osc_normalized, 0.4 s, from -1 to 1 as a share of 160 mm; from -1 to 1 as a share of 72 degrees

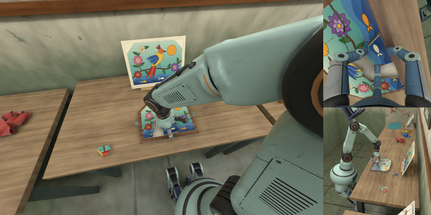R 286 120 28, -1 -19 -98, -56 81 -15, 48, tips 0 -32 146, 29 17 146, -27 16 145. Base. Head -10 55. Camera 50 197 561, 57 -10 -82, -17 -98 0

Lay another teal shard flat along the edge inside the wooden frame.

[0.000, 0.000, 0.000, 0.000, 0.000, 0.000, 0.23, 0.000, -0.084, 0.020, 0.108, 0.055, 0.038, -0.111, 0.049, 0.037, 0.000, 0.000, 0.000, 0.000, 0.000]
